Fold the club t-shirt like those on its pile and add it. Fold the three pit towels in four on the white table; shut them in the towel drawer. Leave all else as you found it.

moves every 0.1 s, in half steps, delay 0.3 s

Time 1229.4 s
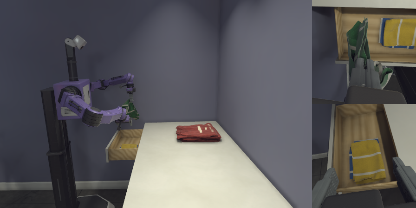C512 R435620634499562579600501500089e414571511 L440592719504600503482504402004e363553753

R509448453513494503500 L509402444506532492500e549472482
R509448453513494503500 L511404442504530493500
R509448453513494503500 L512406438504530493500
R507448453513494501500 L513408435504528491500e543444473
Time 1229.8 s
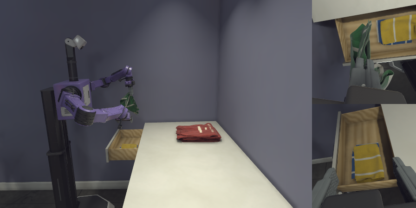C512 R437612625496556583600503502089e407567504 L442575711509599506464509407004e370548751

R508448455513494501500 L512410431504528491500e538436470
R506448455513494501500 L511412427504528489500e533432467
R506450457513494501500 L511414423504530489500e538434460
R505452460511494502500 L513420423502528491500e531434460
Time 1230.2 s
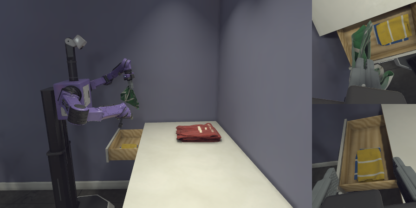C512 R439602616493549587600504506089e401563498 L444557699515599507448514416003e379541747

R503460468509496502500 L511434436502524491500
R503470477507496503500 L509452453501518494500
R501484487504498501500 L504474472501510496500
R501492496 L501488487
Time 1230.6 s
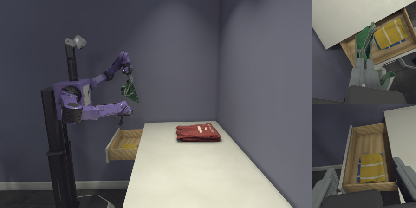C512 R440594609490543590599504510089e395561495 L446543687521598506435519426003e385530741

hold
hold
hold
hold
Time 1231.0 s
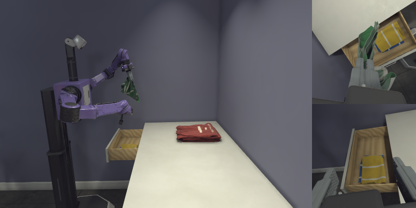C512 R440591607488541591599504511089e393559494 L447538682524597505432521430003e387525737

L500500500
hold
hold
hold
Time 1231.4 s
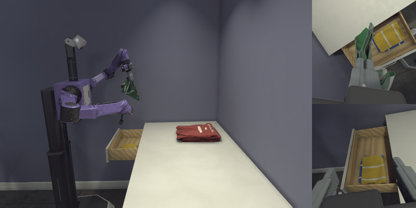C512 R440591607488541591599504511089e393559494 L447538682524597505432521430003e387525737

hold
hold
hold
hold
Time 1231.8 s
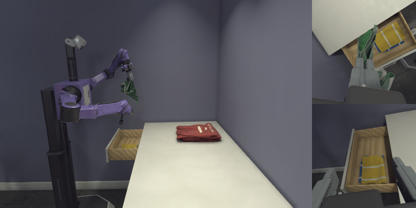C512 R440591607488541591599504511089e393559494 L447538682524597505432521430003e387525737

hold
hold
hold
hold
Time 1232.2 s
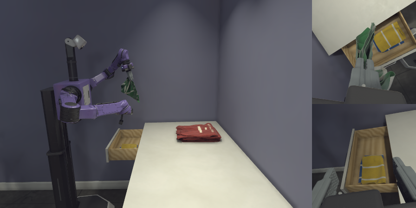C512 R440591607488541591599504511089e393559494 L447538682524597505432521430003e387525737

hold
hold
hold
hold
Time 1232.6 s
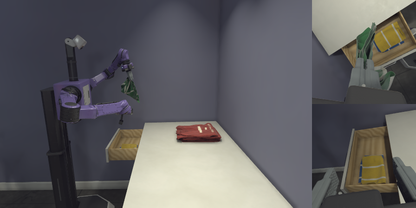C512 R440591607488541591599504511089e393559494 L447538682524597505432521430003e387525737

hold
hold
hold
hold
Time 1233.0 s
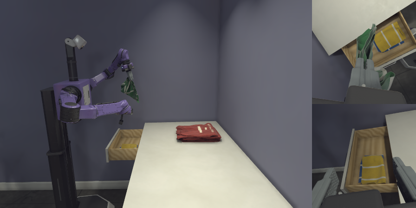C512 R440591607488541591599504511089e393559494 L447538682524597505432521430003e387525737

hold
hold
hold
B502500500
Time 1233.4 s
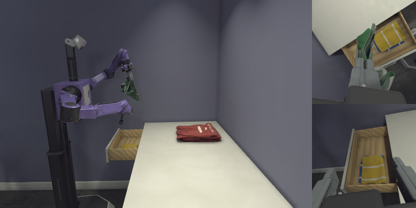C512 R440591607488541591599504511089e393559494 L447538682524597505432521430003e387525737

B510500500
B524500500
B539500500
B550500500
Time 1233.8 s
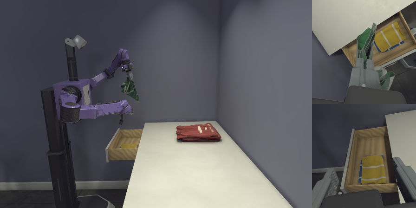C512 R441591607488541591599504511089e393559494 L447538682524597505432521430003e388525737

B556500500
B558500500
B555500500
B548500500
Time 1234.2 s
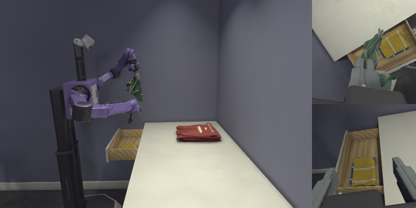C512 R458591609488541591599504511089e408559495 L465538684524597505432521430003e402525739

B538500501
B524500501
hold
hold
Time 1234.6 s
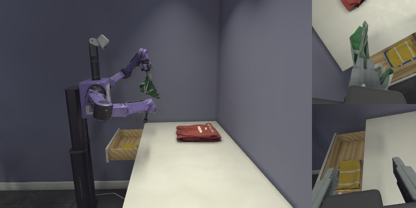C512 R482591612488541591599504511089e431559498 L488539687524597505432520430003e426525742

hold
hold
hold
hold
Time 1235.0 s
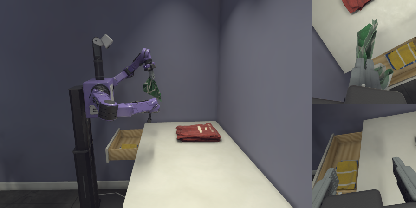C512 R485591613488541591599504511089e438559499 L491538688524597505432521430003e432525743

hold
hold
hold
hold
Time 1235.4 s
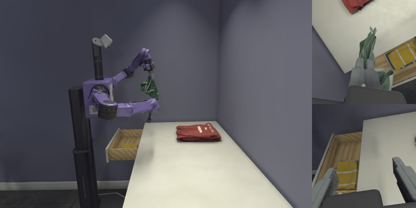C512 R485591613488541591599504511089e438559499 L492539688524597505432520430003e431525743

hold
hold
hold
hold
